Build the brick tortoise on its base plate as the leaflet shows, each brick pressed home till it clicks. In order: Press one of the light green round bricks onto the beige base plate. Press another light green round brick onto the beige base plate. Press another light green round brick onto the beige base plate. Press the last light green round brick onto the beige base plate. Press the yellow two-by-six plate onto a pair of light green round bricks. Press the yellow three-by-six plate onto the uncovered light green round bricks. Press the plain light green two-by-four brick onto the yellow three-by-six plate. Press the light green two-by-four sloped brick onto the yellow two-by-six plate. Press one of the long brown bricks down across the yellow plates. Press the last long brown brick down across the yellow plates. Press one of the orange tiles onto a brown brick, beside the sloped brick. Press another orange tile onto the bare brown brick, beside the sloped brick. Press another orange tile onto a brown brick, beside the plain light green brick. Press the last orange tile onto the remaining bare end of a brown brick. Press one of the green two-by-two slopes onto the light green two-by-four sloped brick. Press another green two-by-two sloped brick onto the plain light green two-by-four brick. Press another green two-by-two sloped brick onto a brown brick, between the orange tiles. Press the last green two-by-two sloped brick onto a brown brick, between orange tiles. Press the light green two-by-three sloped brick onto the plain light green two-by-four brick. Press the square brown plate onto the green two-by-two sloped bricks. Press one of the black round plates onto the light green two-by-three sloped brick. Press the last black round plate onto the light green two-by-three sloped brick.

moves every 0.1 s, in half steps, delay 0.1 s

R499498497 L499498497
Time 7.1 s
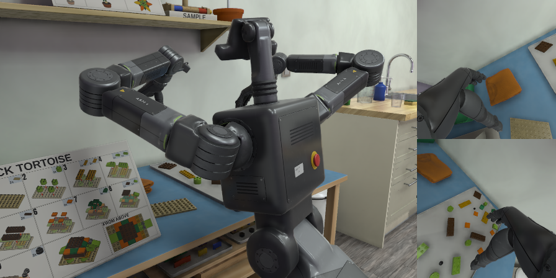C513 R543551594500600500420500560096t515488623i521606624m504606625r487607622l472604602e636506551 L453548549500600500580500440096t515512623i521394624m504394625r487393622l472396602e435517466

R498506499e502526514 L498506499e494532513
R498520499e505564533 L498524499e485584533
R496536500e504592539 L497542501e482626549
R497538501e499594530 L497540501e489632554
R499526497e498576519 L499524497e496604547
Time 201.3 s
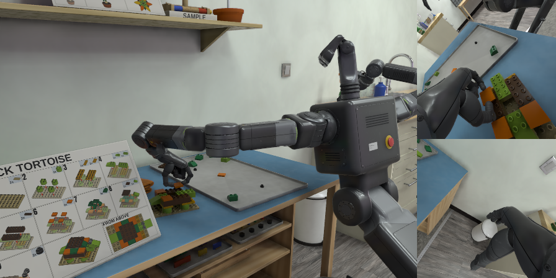C513 R672558672500600500442500581096t515488623i521606624m504606625r487607622l472604602e751526611 L475608544500600500410500456016t517475607i517433608m507455563r490457556l478458551e512553494

hold
hold
L500502498500502500500t500486493i503514494
L500508498500506500500
L501508498
L502506500
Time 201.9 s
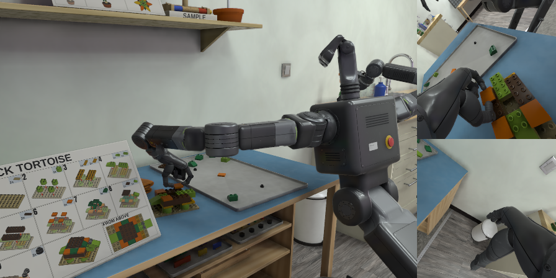C513 R672558672500600500442500581096t515488623i521606624m504606625r487607622l472604602e751526611 L475610545500600500409500458016t517475607i518433608m507455563r490457556l478458551e511553494

L500504500
L500504500
L500504500
hold
hold
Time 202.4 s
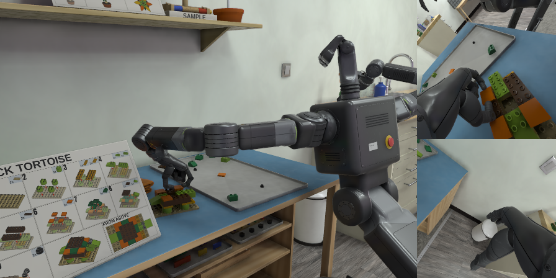C513 R672558672500600500442500581096t515488623i521606624m504606625r487607622l472604602e751526611 L475611544500600500409500459015t517475607i519433608m507455563r490457556l478458551e511553494

L500494502
L500488502
L500488502502492500500
L500494500500484500500
L500502500500486500500
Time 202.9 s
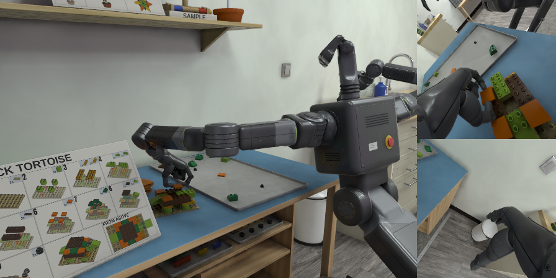C513 R672558672500600500442500581096t515488623i521606624m504606625r487607622l472604602e751526611 L475609544500600500410500456015t517474607i519433609m507455563r490457556l478458551e511553494

L500504500
L500504502
L500504502
L500504502
hold
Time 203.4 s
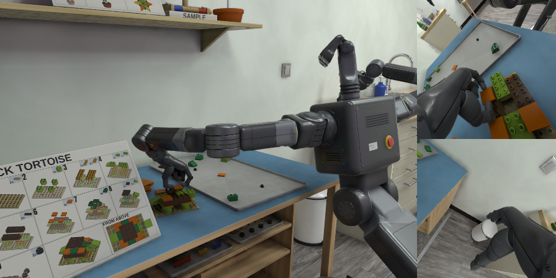C513 R672558672500600500442500581096t515488623i521606624m504606625r487607622l472604602e751526611 L474611544500600500412500452015t517474607i519433609m507455563r490457556l478458551e512554493

L500502500
hold
hold
L502498500t501490496i501512494
L502496500t500497499i500504499
L500492500t500501500i500499500
